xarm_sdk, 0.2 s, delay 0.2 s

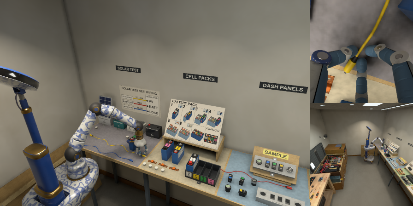R 426 -301 14, 0 0 -100, 100 -8 0, 15, tips 0 -15 146, 13 8 146, -13 8 146. Base. Camera -690 -1102 1114, 78 45 -44, 48 -88 -6
arm.set_servo_cartesian([425.8, -300.8, 14.5, -179.8, -0.1, 85.2])
arm.set_gripper_position(88)
arm.move_thumb(0.0, -15.3, 146.4)
arm.move_index(13.5, 8.1, 146.4)
arm.move_middle(-12.8, 8.0, 146.3)
base.move(0.0, 0.0, 0.0)

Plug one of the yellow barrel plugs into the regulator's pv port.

arm.set_servo_cartesian([425.2, -300.6, 11.3, -179.6, -0.2, 85.2])
arm.set_gripper_position(0)
arm.move_thumb(0.0, -8.0, 146.5)
arm.move_index(7.3, 4.7, 146.4)
arm.move_middle(-6.6, 3.6, 146.4)
base.move(0.1, 0.1, 0.0)
